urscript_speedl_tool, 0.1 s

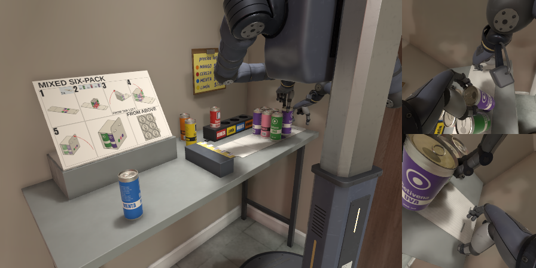R 524 397 1283, 11 99 9, -65 0 76, 68, tips 15 5 124, 23 88 125, 6 88 125, -10 40 66, -21 39 59. L 418 301 1194, 0 100 -1, -19 -1 -98, 46, tips 14 -15 124, 24 -76 126, 5 -76 126, -10 -43 56, -22 -42 51. Base. Camera 1254, -1 33 94, 100 3 0

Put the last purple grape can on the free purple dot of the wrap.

speedl(in_tool([0.000, 0.000, 0.000, 0.00, 0.00, 0.00]), a=5) # right
rq_move(74) # right
set_thumb([0.000, 0.000, 0.000]) # right
set_index([0.000, 0.000, 0.000]) # right
set_middle([0.000, 0.000, 0.000]) # right
set_ring([0.000, 0.000, 0.000]) # right
set_little([0.000, 0.000, 0.000]) # right
speedl(in_tool([-0.050, -0.002, 0.029, 0.00, 0.00, 0.00]), a=5) # left
rq_move(173) # left
set_thumb([0.014, 0.011, -0.001]) # left
set_index([0.000, 0.000, 0.000]) # left
set_middle([0.000, 0.000, 0.000]) # left
set_ring([0.000, 0.000, 0.000]) # left
set_little([0.000, 0.000, 0.000]) # left
set_base([0.000, 0.000, 0.00])
